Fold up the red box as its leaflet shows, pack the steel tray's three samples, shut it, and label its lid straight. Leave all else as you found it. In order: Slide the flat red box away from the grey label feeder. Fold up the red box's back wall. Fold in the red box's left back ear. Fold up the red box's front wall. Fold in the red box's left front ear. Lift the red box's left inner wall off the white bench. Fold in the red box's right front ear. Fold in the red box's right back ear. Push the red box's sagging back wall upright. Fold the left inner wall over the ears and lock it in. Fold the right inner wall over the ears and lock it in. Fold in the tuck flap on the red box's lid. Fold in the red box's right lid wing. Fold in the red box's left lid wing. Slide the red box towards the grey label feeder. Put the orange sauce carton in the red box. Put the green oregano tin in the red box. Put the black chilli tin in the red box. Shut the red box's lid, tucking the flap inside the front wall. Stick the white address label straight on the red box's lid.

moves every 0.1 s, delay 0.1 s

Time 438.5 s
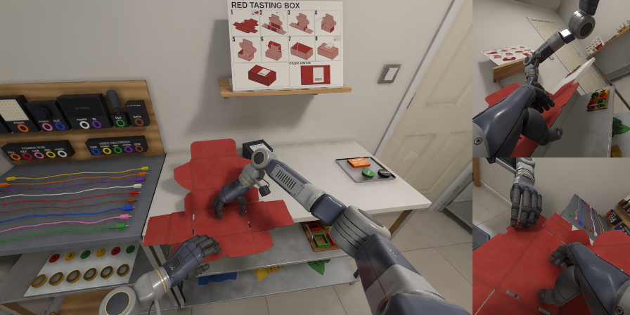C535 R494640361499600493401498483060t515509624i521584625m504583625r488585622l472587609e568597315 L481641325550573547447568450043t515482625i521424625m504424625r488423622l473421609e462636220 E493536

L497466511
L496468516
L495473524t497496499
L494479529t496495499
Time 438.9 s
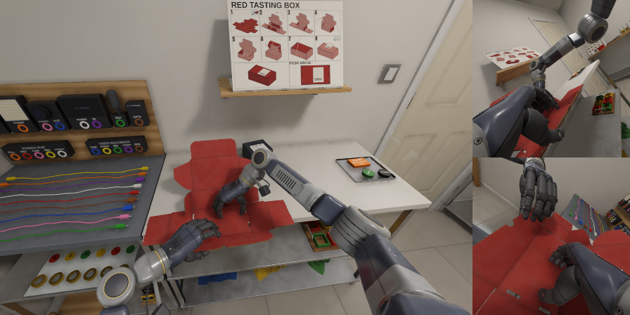C535 R494640361500600493401498483059t515510624i521584625m504584625r488585622l472587609e568597315 L480627330549573547447568450047t517486625i521424625m504424625r488423622l473421609e449639229 E493536

Rm499507502 L493488533t496494499
L493496535t495493499
Rm499507503 L494506534
L495513530t494494500
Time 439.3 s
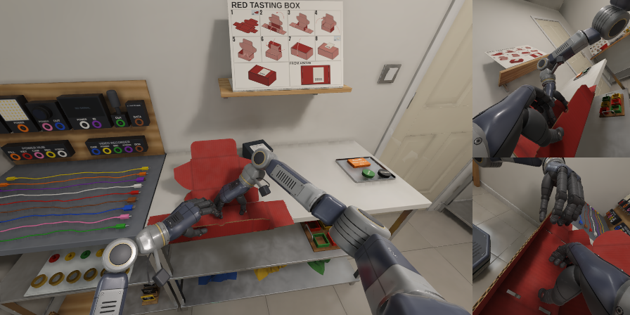C535 R494640361500600493401498483059t515510624i521584625m504584625r488585622l472587609e568597315 L478623344550573547447568449046t517484624i521424625m504424625r488423622l473421609e434639243 E493536

Rt498503500m500507503 L495515524
L497513515
L500500497
Rm501508502 L504489481t493499499
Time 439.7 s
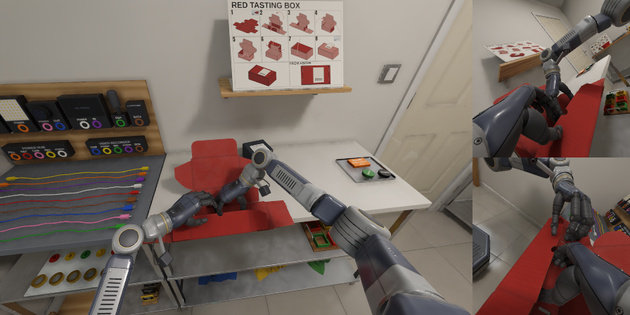C535 R494640362499600493401498484060t515509624i521584625m503584625r488585622l472587609e568597315 L476626351549573547447568449040t516479624i521424625m504424625r488423622l473421609e432638246 E493536

Rt498503500 L506487472
L506493467t497502500
L506502466
L505509469t500503500
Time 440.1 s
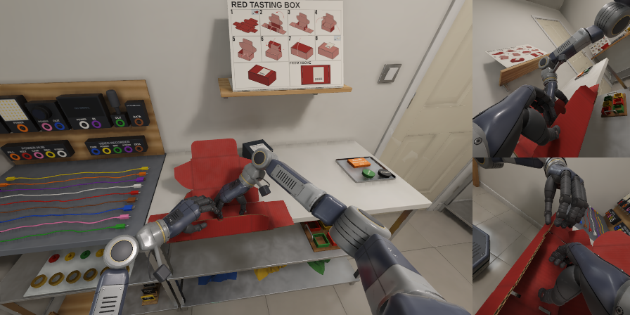C535 R494640362499600493401498484059t516510624i521584625m504584625r488585622l472587609e568597315 L478623339549573547447568450041t511480624i521424625m504424625r488423622l473421609e442640235 E493536

Rt498502500 L503507481t503502500
Lt504502500
L500501500
Rt497501501m501508503 L500501500
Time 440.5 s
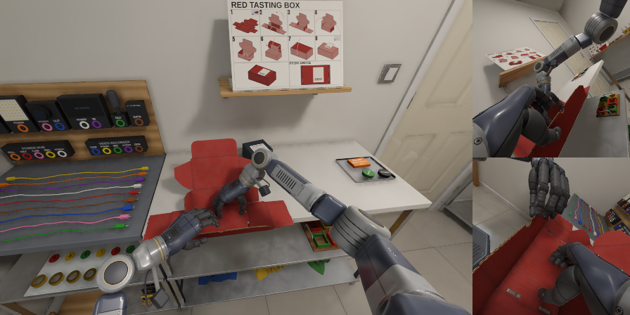C535 R494640362499600493401498484059t515510624i521584625m504585625r488585622l472587609e568597315 L479625333549573548447568450043t514482624i521424625m504424625r488423622l473421609e448640230 E493536

hold
L492501497501504499500t500508500i500493500m500492500r500493500l500493500
Rt497501500 L476502491503513496500i500492500r500492500
L464503488504520493500m500493500
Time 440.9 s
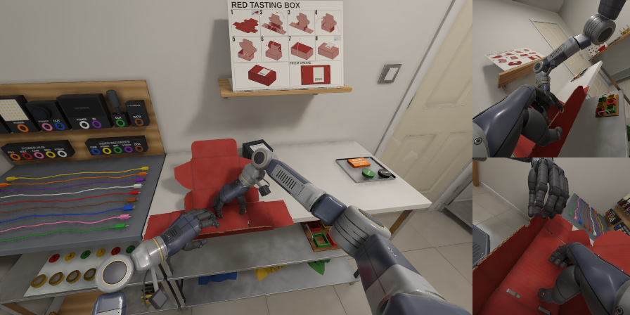C535 R494640362500600493401498484059t515510625i521584625m504584626r488585622l472587609e568597315 L477625331553572545445570453051t515486624i521420626m504420625r488420622l473417609e446640232 E493536

Rt497500499 L462504489505522491500l500498500
Rm501508502 L465508494505522491500e461497524
L471515501504522491500
L477512513502519492500
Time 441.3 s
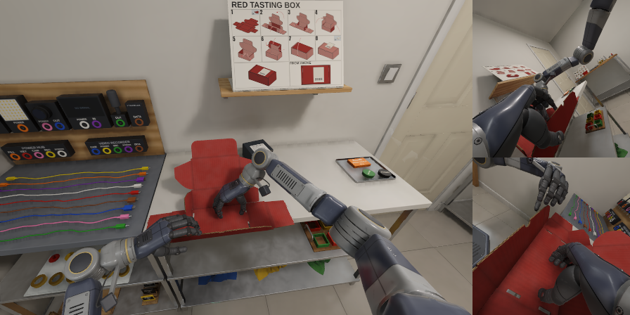C535 R494640362499600493401498484059t515510624i521584625m504584625r488585622l472587609e568597315 L463628327574561530444580478060t515490624i521416625m504416625r488415622l472413609e431638243 E493536

L484497529501515496500
L496488539500511499500
Rt496501500m501509502 L513489540500509500500
L528495530500510501500
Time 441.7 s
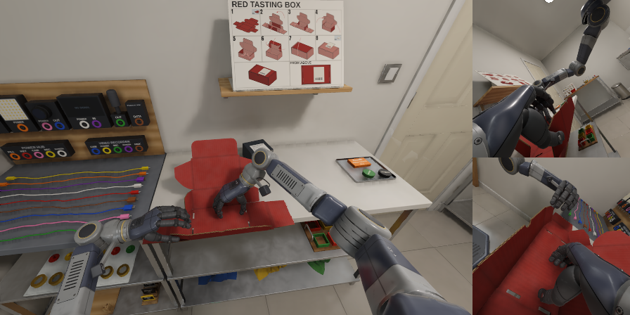C535 R494640361499600493401498484060t516509624i521584625m504583625r488585622l472587609e568597315 L459626339582555513445583491061t516492624i521416625m504416625r488415622l473413609e417628263 E493536

Rm501510502 L538502512500514501500
L538507496500516500500
L530510487500514500500t499498500e506496512
Rm501510502 L510505490500505500500t500498501e500501499
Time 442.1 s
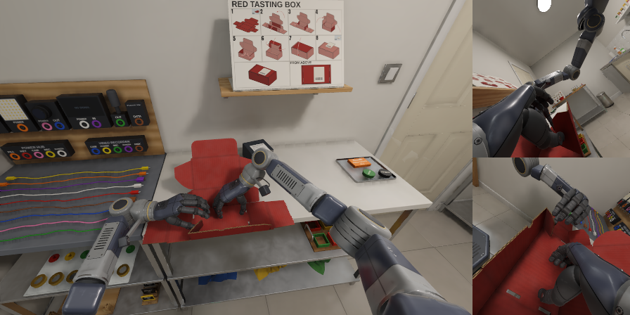C535 R494640361499600493401498484060t516510624i521584625m504584625r488585622l472587609e568597314 L475627341582556493444583505061t514492624i521416625m504416625r488415622l473413609e419623274 E493536

L482496505500489500500t500498501e495506486
L462490513500481499500t501498501e491507479
Rt495500500 L455489506500483499500t501499500
L463492500500489500500t501501500
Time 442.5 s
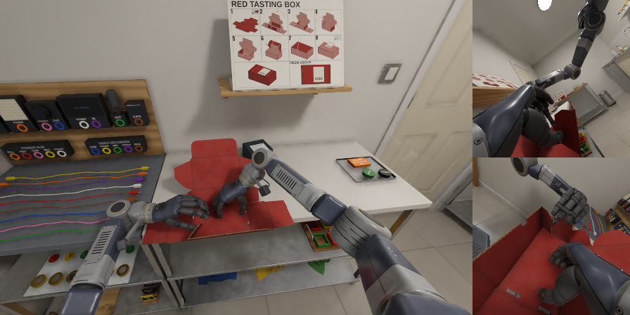C535 R494640361500600493401498484059t516510624i521584625m504584625r488585622l472587609e568597314 L465625344583556508445583495059t514489625i521416625m504416625r488415622l473413609e416626266 E493536

L482497499
Rt495500501 L496499500
hold
Rm501510503
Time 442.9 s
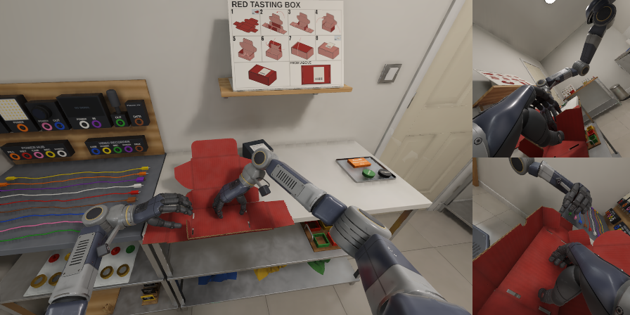C535 R494640361500600493401499484059t515510625i521584625m504585625r488585622l472587609e568597315 L457623343582556513445583491059t515490625i521416625m504416625r488415622l473413609e415627265 E493536

Rt495499500
Rt498499499i500499500m501504501 L495502499500498500500t500496499i500506500m500506500r500506500l500506500
Rt499504499i500497500m500500501 L478507495499492501500t500490499i500512500m500512500r500512500l500512500
Rt500509499i500494500m500497500 L462511492499486502500t500490500i500512500m500512500r500512500l500512500
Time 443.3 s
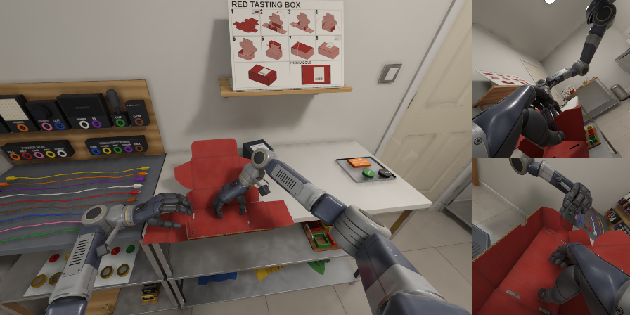C535 R494640361500600493401499484060t515509625i521584625m504584625r488585622l472587609e568597315 L455624343581556515445583490055t515488625i521419625m504419625r488418622l473417609e415628262 E493536

Ri500496500 L457512491499485502500t500489500i500512500m500512500r500512500l500511500
Rt500508500i500499500m500498501 L458512491499485502500t500490500i500506500m500505500r500505500l500505500
R502514498t500506500i500502500m500499501 L458512491499485502500t500492500i500506500m500505500r500505500l500505500e500506478
Rt500505500i500503500 L457511491499484503500t500497500m500503500r500504500l500503500e500504480
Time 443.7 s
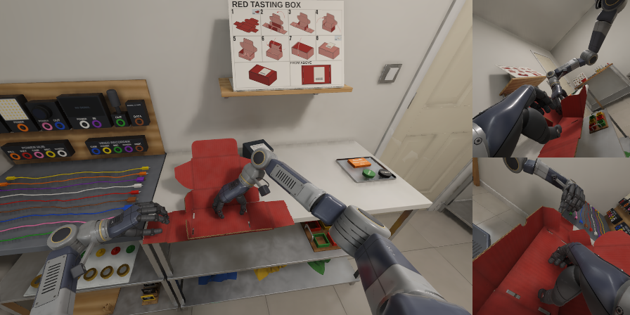C535 R494640361501600493401499483058t516509624i521580625m504584624r488585622l472587609e568596315 L436629339574559533447581476029t515475624i521432626m504431625r488431622l472429609e416632251 E493536

Rt500504500m500500501 L455509490499484503500i500501500m500501500r500503500e501503484
Rt499503500i500502500 L460513491499487502500t500494498i500505499m500503499e501502488
L479529493499493501500t500499500i500501500m500501500e503503493
Rt499503500 L500537497t500495499i500503499m500502499
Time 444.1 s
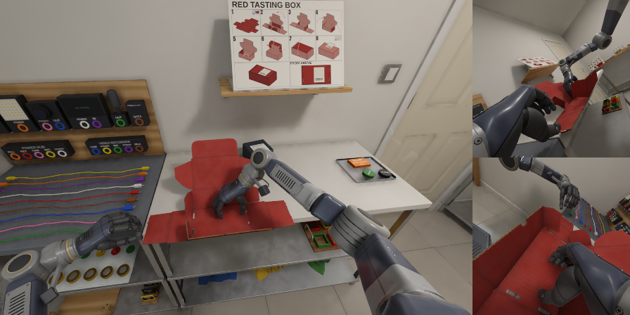C535 R494640361501600493401499483060t516508624i521582625m504584624r488585622l472587609e568597315 L418636336564561547451579464021t515471624i521436625m504434625r488434622l472432609e417633246 E493536

Rt500502500i500501500 L517522504t500502501i500498500m500500501
L525504509
L527500510t500502501
L524495509500502500500
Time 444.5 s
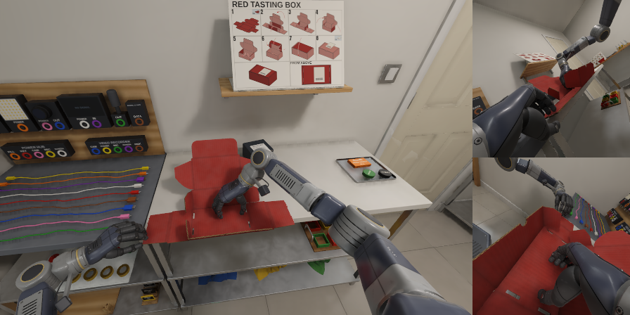C535 R494640361501600493401499483060t516508624i521583625m504583624r488585622l472587609e568596315 L425643338563561547451579463022t515472624i521435625m504435626r488434622l472432609e422635245 E493536

L515476508500506500500
L510457508500511501500
L513449510500515502500e470482525
Rt499502501 L521449513499517503500
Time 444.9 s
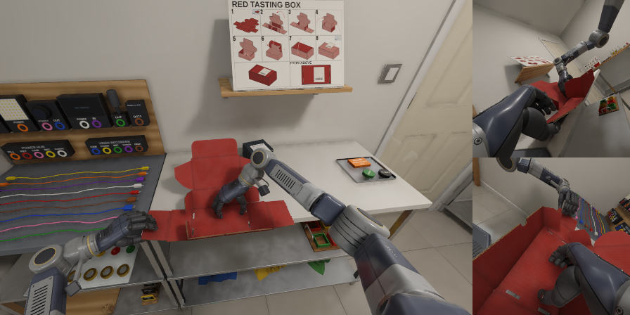C535 R494640361501600493401499483060t516508624i521583625m504583624r488585622l472587609e568596315 L432631341568562539446578470023t515473625i521435625m504435626r488434622l472432609e414631252 E493536

L531453514498518504500t500498499
L540460515498518505500
L546469514498516505500
L549478512499513504500
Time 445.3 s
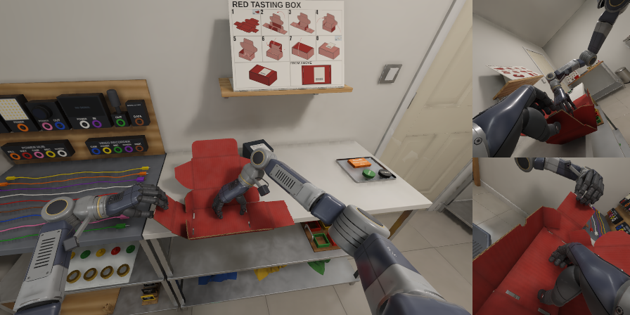C535 R494640361501600493401500483060t516508624i521583625m504583624r488585622l472587609e568596315 L447611346571568518434573484023t515473624i521435625m504435626r488434622l472432609e408620269 E493536

Rt499503500 L547488510500507503500e506491520
L539495507500501503500t499498499e506497510
L521498503
Lt499498500
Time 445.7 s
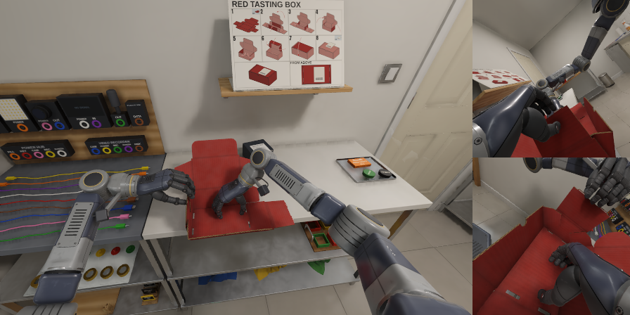C535 R494640361501600493401500483060t516508624i521584625m504583624r488585622l472587609e568596315 L465607350568572511429569490022t515472624i521435625m504435626r488434622l472432609e410617275 E493536

hold
hold
Lt500499500
hold
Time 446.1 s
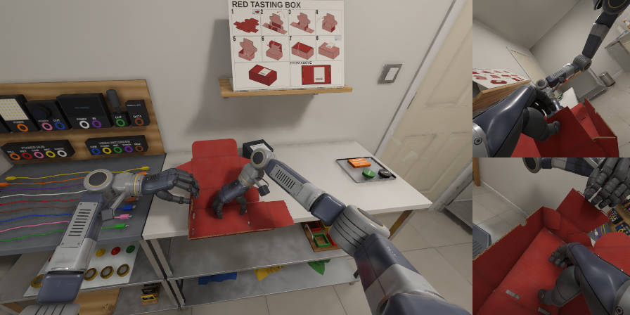C535 R494640361501600493401500483060t516508624i521584625m504583624r488585622l472587609e568596315 L465607350569572511429570489021t514471624i521435625m504435626r488434622l472432609e410618275 E493536

Rt499502500 L492492499499500503500
L482480498498501508500t501499500
L488471500497501513500
R503513498 L505468503496501518500t501500500
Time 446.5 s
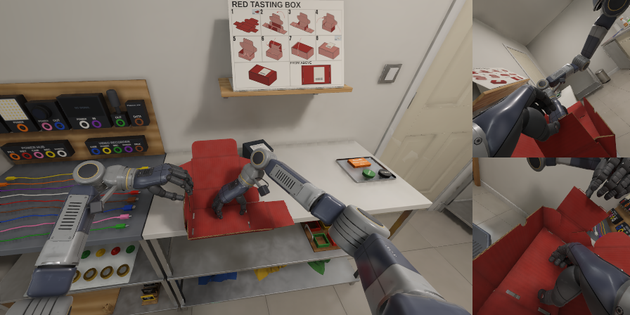C535 R494640361501600493401500483060t516508624i521583625m504583624r488585622l472587609e568596315 L460599349560579509422561488021t515471624i521435625m504435626r488434622l472432609e405611279 E493536

R502502498 L520481504495501520500
R501487499 L528501505495501519500t500501500e501474522
R510477497499500504500t500500501i500501500 L530510504495501517500e505478520
R526476492499500510500 L529508502495501517500
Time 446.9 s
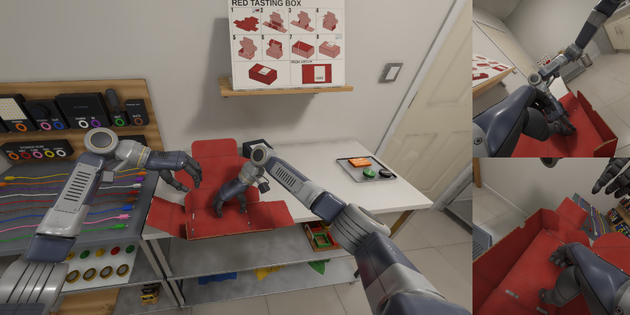C536 R496635360499600491401498483059t515510624i521584625m504584625r488585622l472587609e570595313 L469597350535594500407535486022t515471624i521435625m504435626r488434622l472432609e405598287 E493536

R541483490498501515500 L527511501495501517500
R548489489498501518500e534519473 L525517502495501517500
R546492490498501519500e529519471 L518527502497500513500
R538493491498502519500e519520473 L511535501499500508500
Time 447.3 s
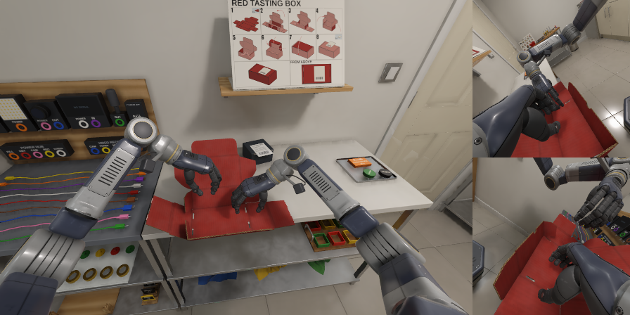C536 R514629356473596489405472485060t515509625i521584625m504584625r488585622l472587609e584604302 L478605351511599493402510485022t515471624i521435625m504435626r488434622l472432609e410591296 E493536

R527494491499503519500e511521474 L505542500499500505500
R518495490500505519500e506521475 L501547500500500504500
R514496490500505518500 L501549500500500504500
R513497491500505518500 L501548500500500504500
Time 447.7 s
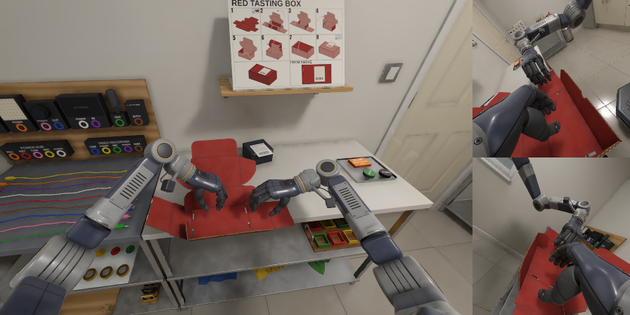C536 R523626352443582492419442492060t515509625i521584625m504584625r488585622l472587609e588614290 L480629352503600492401502485022t515471624i521435625m504435626r488434622l472432609e413599293 E493536

R512498490500505519500 L501539500
R512499487500506518500 L500525499500500501500
R510502474500508515500 L500517499
R507505459500510511500 L500516498
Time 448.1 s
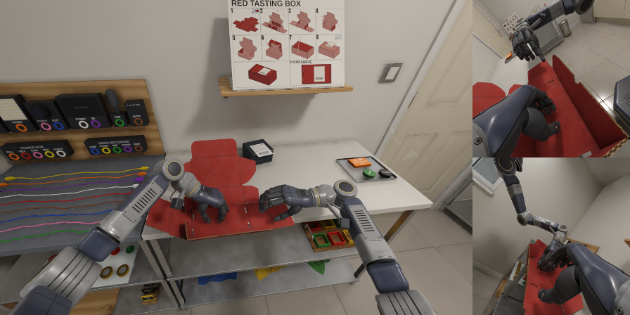C536 R527626345425566499434425499060t515509625i521584625m504584625r488585622l472587609e585625275 L480639352501600491401500485022t515471624i521435625m504435626r488434622l472432609e415604291 E493536

R503504466500508506500e484524456 L499511498e499502499
R500501485500503502500
Lm500498501
hold
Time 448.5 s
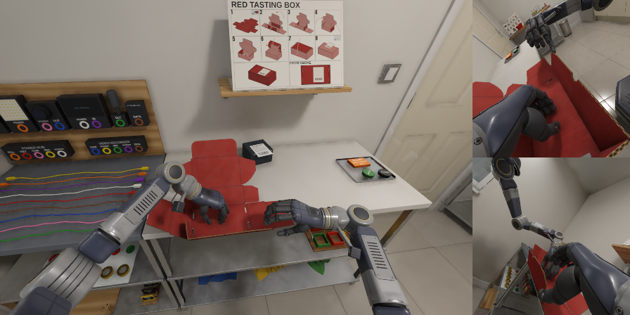C535 R528626338421561505439421503060t515509625i521584625m504584625r488585622l472587609e580632265 L480640353502600493401501485021t515471624i521435625m504436624r488434622l472432609e415604292 E493536

hold
Lt500501501m499498502
R499500500 Lt500497500i500501500m500499501
R498500501 Lt501493498i500503499m500500501
Lm500501500
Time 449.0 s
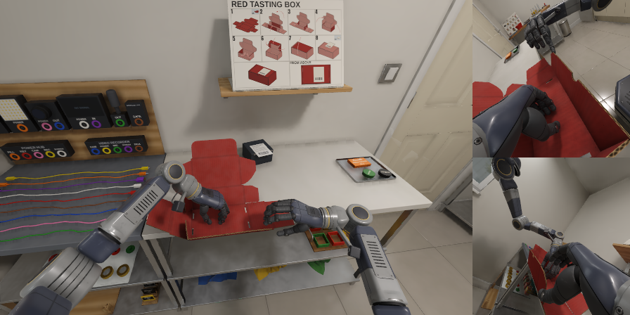C535 R528627338421561504439421503060t515509625i521584625m504584625r488585622l472587609e580631265 L480640353501600493401500485020t515470624i521436625m504435624r488434622l472432609e415603292 E493536

Lt500495499i500502500
Lt500497500
Lt500495499i500502500
R493503498500499501500 Lt500497500i500501500
R475513493500493505500 Lt500499500
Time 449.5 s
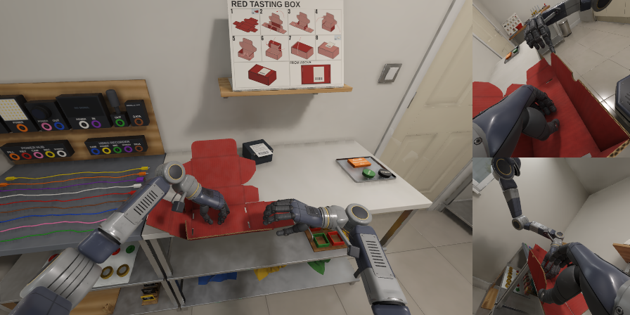C535 R527627338421561504439421503060t515509625i521584625m504584625r488585622l472587609e580632265 L480640353502600493401501485014t516466623i521438625m504436624r488434622l472432609e415604292 E493536

R465516496500488507500 Lt500502501i500499501
R479501518500488504500 Lt500503501i500498501m500499502
R492484537500490501500 Lt499504501
R483482536500491500500 Lt499505501
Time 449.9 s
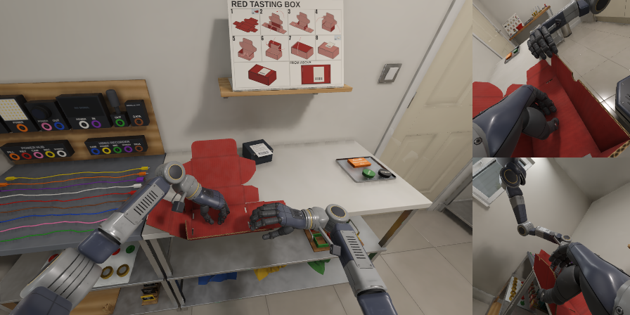C535 R517628344418556489445417493061t516508625i521584625m504584625r488585622l472587609e580626280 L481640353502600493401501485012t516465623i521439625m504437624r488434622l472432609e415604292 E493536

R468489523500491500500t499501499e492476545 Li500497500
R460498504501487500500t498503499 Lt499505501
R462506488501484500500t498504499 Lm500498502
R472510479500485500500t498504500 Li500498501
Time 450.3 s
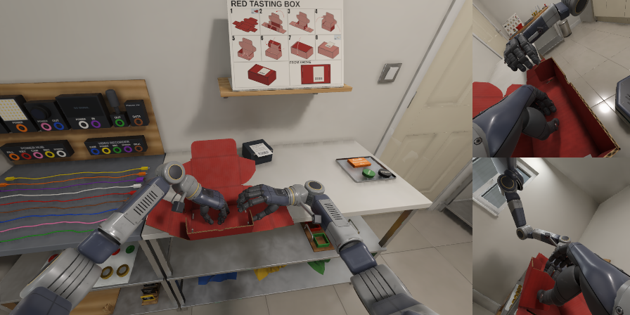C535 R504626348420556476447417483061t516508624i521584625m504584625r488585622l472587609e574618296 L481640353502600493401501485013t516466623i521437624m504437624r488434622l472432609e414604292 E493536

R488507484500492500500
R511496505500507500500
R530487520500518500500 Lt499505501
R540486518500518500500t501500500e523504481
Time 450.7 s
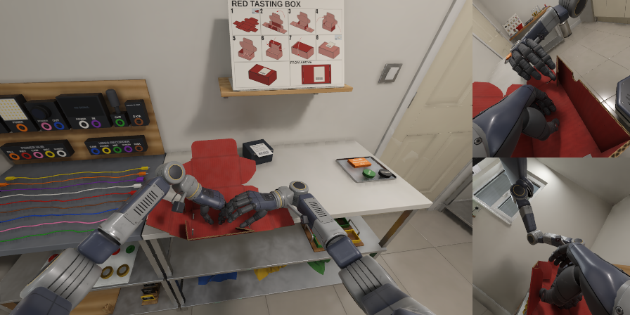C535 R505625348420556478446417485058t514511624i521584625m504584625r488585622l472587609e576620293 L481640353503600493401501485015t516467623i521437625m504437624r488434622l472432609e415604291 E493536

R541490512497514498500t501499500e522501484
R532498512486514491500t501498500e518499487
R522505514477515485500e516497490
R518507514474516484500e516494493
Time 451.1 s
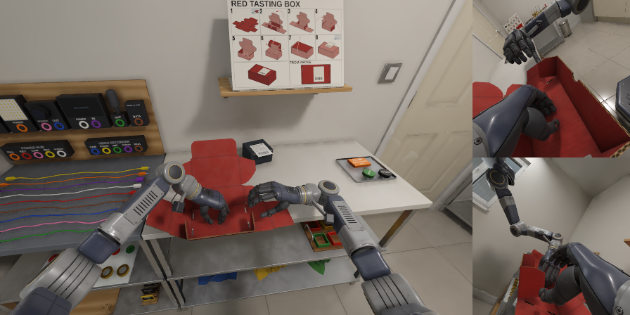C535 R520624354424563485436425513059t515510624i521584625m504584625r488585622l472587609e584619287 L481640353502600493401501485015t516467623i521437625m504437624r488434622l472432609e414604292 E493536

R517506513474517485500e516494494
R514505512473518490500e513497492
R511505510473519495500
R509505507473521498500
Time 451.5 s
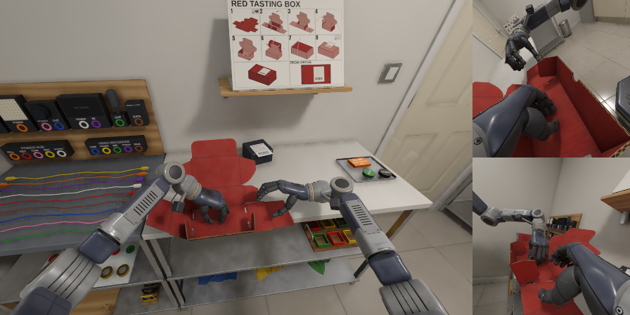C535 R527627359429567478434447553060t515509624i521584625m504584625r488585622l472587609e590618283 L481640353502600493401501485015t516467623i521437625m504437624r488434622l472432609e414604292 E493536

R507504506473522500500
R506504505473522501500
R506504505473522500500e508500486
R505504505473522500500e510497489
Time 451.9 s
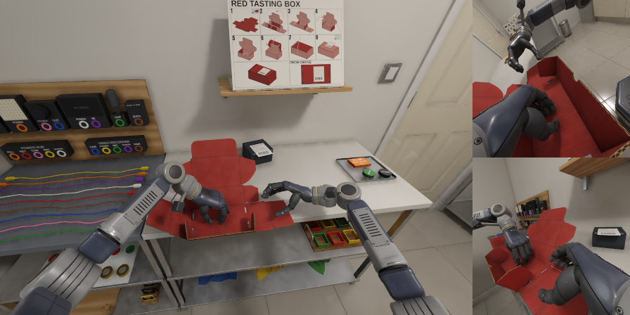C535 R530629361422558477457477588060t515509624i521584625m504584625r488585622l472587609e593620276 L481640353502600493401501485015t516467623i521437625m504437624r488434622l472432609e414604292 E493536

R505503504476519501500e509497492
R502501502487511501500
hold
hold
